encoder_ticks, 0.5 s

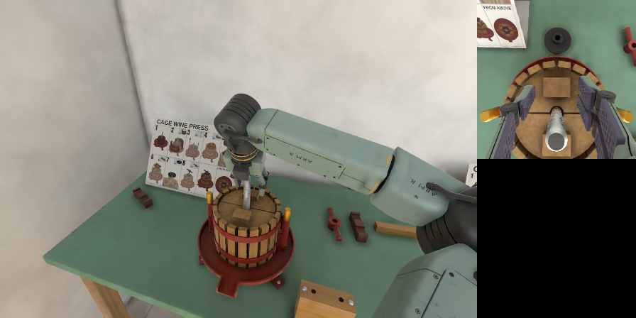R joints 40 107 -72 113 -91 93 75, 721 144 249, 43 0 -90, -1 -100 0, 58. Torso joints 611. Base. Camera 242 27 615, 82 26 -51, 30 -95 0
2505,3271,1234,3333,1009,3108,2904,58,611,0,0,2048

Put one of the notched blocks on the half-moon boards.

2503,3285,1274,3248,1039,3131,2802,58,611,0,0,2048
